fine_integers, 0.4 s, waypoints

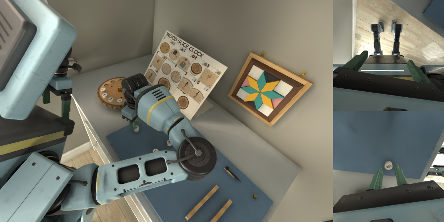R 441 -247 53, 0 0 -100, -100 10 0, 33. L 284 -26 176, -38 1 -93, -22 -97 8, 110. Base. Camera 62 -487 624, 66 20 -73, 41 -91 12
44093,-24686,5267,21095,-23234,26,3252,28427,-2557,17566,30294,-3533,-5978,11000,0,0,0

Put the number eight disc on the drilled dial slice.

44100,-24758,2856,21129,-23277,-81,3252,28416,-2558,17568,30295,-3535,-5977,11000,-6,-12,-2
